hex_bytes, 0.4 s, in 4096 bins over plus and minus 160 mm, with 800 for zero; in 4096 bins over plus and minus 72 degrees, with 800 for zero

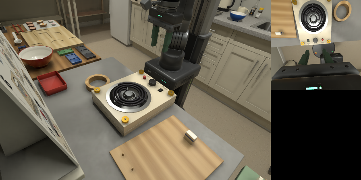R 108 247 550, -1 100 1, -64 -1 77, 46. Base. Camera 1345, 5 65 76, 100 -8 0

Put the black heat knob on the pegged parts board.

8037E8BE6800800800950800800800
